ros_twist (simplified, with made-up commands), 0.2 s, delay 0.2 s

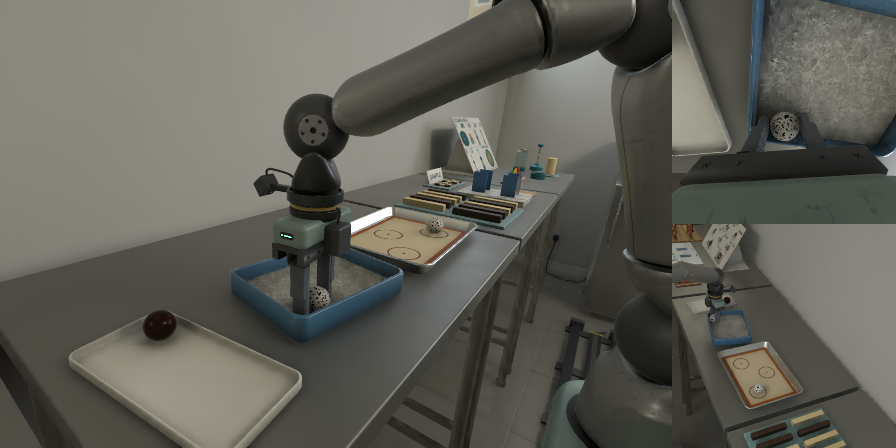R 429 245 936, 0 0 -100, 11 -99 0, 44. Base. Camera 148 576 1183, 57 -76 -30, -79 -61 4

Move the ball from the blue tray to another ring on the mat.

twist: {linear: {x: 0.000, y: 0.000, z: 0.000}, angular: {x: 0.00, y: 0.00, z: 0.00}}
gripper: {position: 0.037}
cmd_vel: {linear: {x: 0.000, y: 0.000}, angular: {z: 0.00}}
